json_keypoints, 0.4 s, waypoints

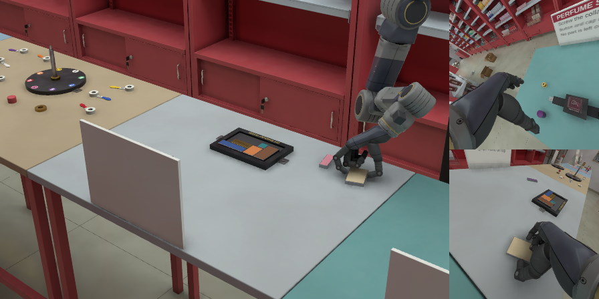R 420 -198 825, 36 5 -93, 15 -99 0, 31, tips 15 15 108, 16 79 108, 7 43 74, -10 40 66, -21 39 60. L 539 330 1088, 3 0 -100, -81 -58 -2, 96, tips 15 12 123, 21 -106 124, 4 -106 125, -13 -107 122, -28 -104 102. Base. Camera 1800 213 1695, -76 -43 -49, -49 87 -2
{"right": {"points": [377.7, -204.7, 937.1, 416.5, -172.9, 825.1, 424.4, -223.5, 825.2], "thumb": [15.5, 14.9, 107.7], "index": [15.7, 79.1, 108.2], "middle": [6.5, 43.2, 74.3], "ring": [-9.9, 40.4, 66.0], "little": [-21.5, 38.8, 59.8]}, "left": {"points": [535.5, 330.7, 1208.2, 492.1, 296.3, 1086.9, 586.2, 364.0, 1089.5], "thumb": [15.0, 12.0, 123.1], "index": [21.1, -105.6, 124.2], "middle": [4.0, -106.2, 125.3], "ring": [-12.6, -106.9, 121.5], "little": [-28.2, -104.4, 102.2]}, "base": [0.0, 0.0, 0.000]}

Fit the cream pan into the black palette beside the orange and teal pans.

{"right": {"points": [378.3, -205.5, 935.7, 417.1, -173.7, 823.7, 425.0, -224.4, 823.8], "thumb": [15.4, 14.9, 107.8], "index": [14.9, 79.4, 108.2], "middle": [6.5, 43.6, 73.6], "ring": [-9.9, 40.6, 65.7], "little": [-21.6, 38.8, 59.6]}, "left": {"points": [535.6, 330.6, 1208.2, 492.1, 296.2, 1087.0, 586.2, 364.0, 1089.5]}}
